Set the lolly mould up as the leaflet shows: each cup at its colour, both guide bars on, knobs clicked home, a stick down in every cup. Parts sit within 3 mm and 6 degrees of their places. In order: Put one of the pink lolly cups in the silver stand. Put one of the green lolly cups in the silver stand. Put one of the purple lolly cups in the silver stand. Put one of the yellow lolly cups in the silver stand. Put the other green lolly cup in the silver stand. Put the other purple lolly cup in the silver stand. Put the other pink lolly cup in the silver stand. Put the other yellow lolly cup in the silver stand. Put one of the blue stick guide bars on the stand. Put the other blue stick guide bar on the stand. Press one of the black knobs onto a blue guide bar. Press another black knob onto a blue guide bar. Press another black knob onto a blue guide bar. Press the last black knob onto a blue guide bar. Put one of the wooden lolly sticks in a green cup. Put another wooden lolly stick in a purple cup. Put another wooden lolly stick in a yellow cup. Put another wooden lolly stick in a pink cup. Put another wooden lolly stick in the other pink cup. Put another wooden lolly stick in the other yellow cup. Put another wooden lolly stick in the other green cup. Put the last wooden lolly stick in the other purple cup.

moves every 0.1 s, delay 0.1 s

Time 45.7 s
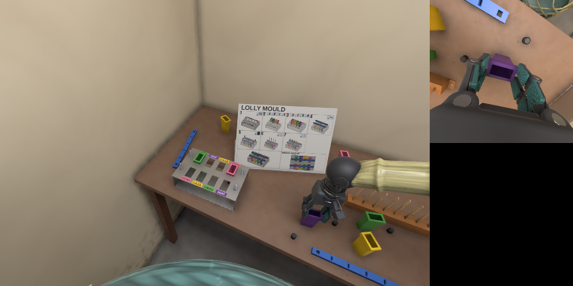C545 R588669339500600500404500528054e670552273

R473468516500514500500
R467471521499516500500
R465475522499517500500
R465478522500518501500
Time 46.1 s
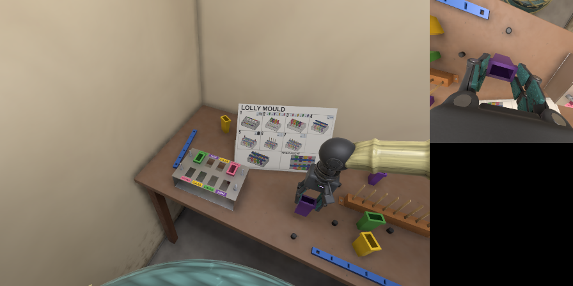C545 R579656345500600500411500545054e665545280

R466480521501518501500
R466480521501518500500e476490528
R465481521500518500500
R465481522500518501500
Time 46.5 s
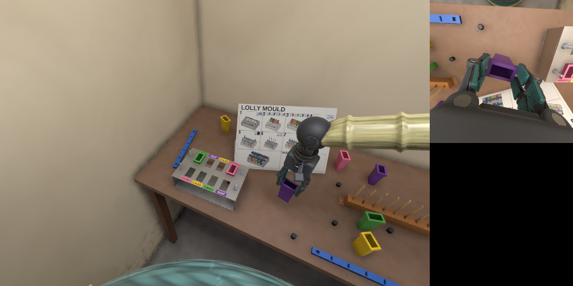C545 R562646356501600500429500570054e652538296

R465480522500518501500
R466481521500518500500
R466482521500518500500
R465482521500518500500
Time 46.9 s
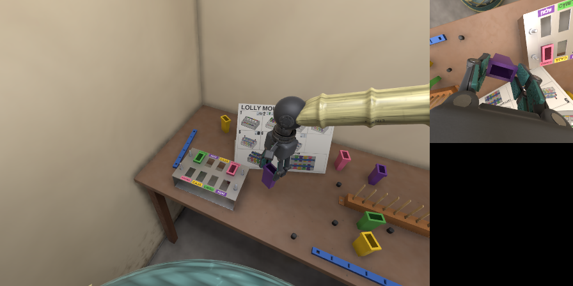C545 R548638364500600500449501586054e642533305

R465483521501517501500
R466487521501517501500
R466493521500518500500
R466498522500518500500
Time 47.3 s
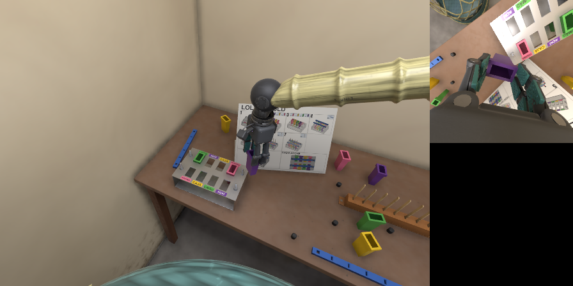C545 R532631375500600500477500597054e624528317

R465502522501518500500
R465507521501518501500
R466510521501518501500
R467512522500518500500
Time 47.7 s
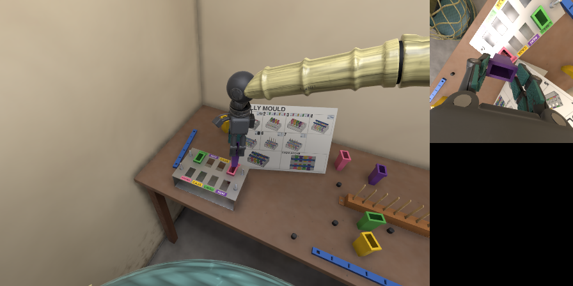C545 R516633384500600500505500600054e609529327

R467513521500518500500
R468516519501516500500
R472517517501514500500
R479518514501511501500
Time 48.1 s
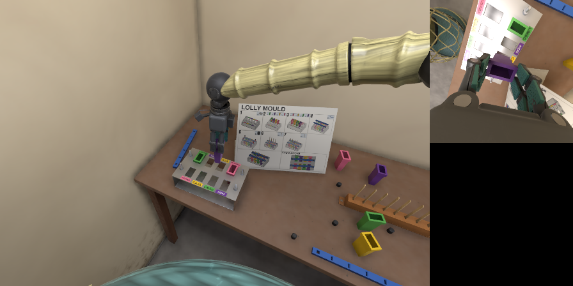C545 R503638392501600499528501596054e597532333

R485518510501508501500
R492515505501505500500
R498510502
R500505500
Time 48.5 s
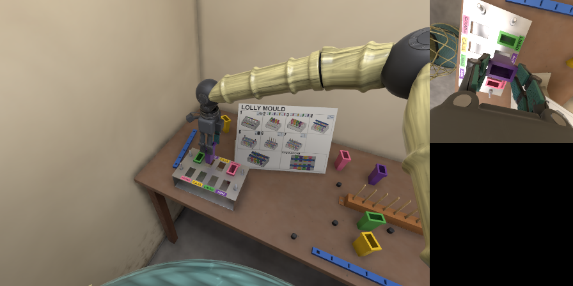C545 R496646397500600500541500591054e588537338

R501502499
hold
hold
R499511500
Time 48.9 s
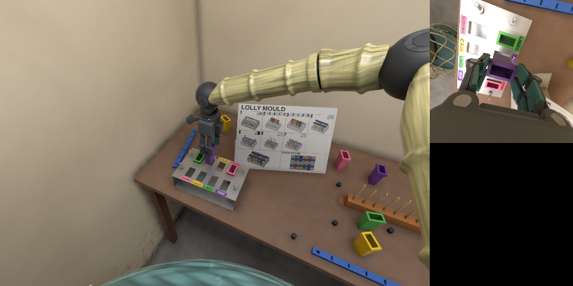C545 R496647397500600500541500591054e588538338

R499523500
R500533500
R500536500
R500531500
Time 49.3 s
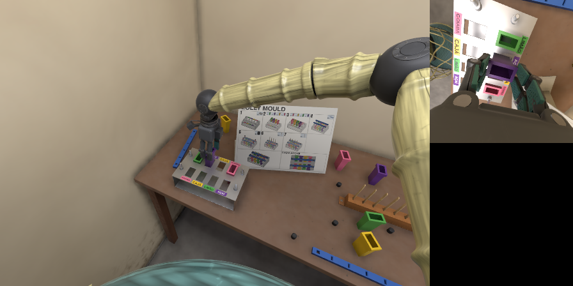C545 R496656397500600500541500591054e587543340

R500523500
R500517499
R500513499500500500500
R500507500
